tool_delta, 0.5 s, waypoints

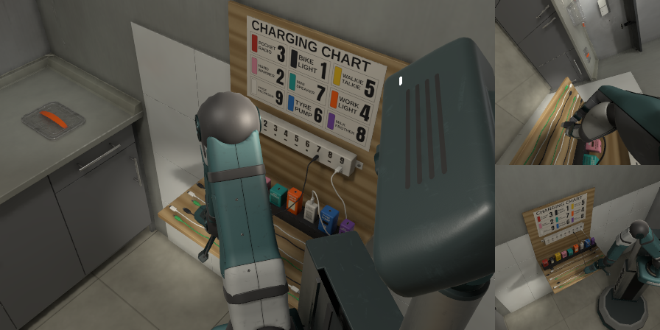R -80 995 837, 29 92 27, -65 -2 76, 1, tips 15 34 126, 18 55 127, 6 45 63. Base. Camera 1989, 0 67 74, 100 0 0

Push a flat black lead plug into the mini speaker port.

R497506493499499500499t503519494i502482493m500500500 B500500500
